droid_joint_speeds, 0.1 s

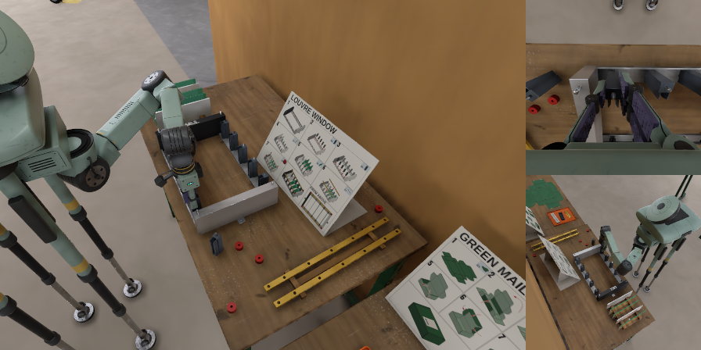R joints -34 105 68 131 64 96 78, 489 -191 97, 0 0 -100, 0 100 0, 21. Torso joints 608. Base. Camera 390 -849 871, 32 61 -72, 88 -47 0

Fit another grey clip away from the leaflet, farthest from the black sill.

[0.00, -0.02, 0.04, 0.05, 0.04, -0.03, -0.02, 1.00, 0.000, 0.000, 0.000, 0.00]
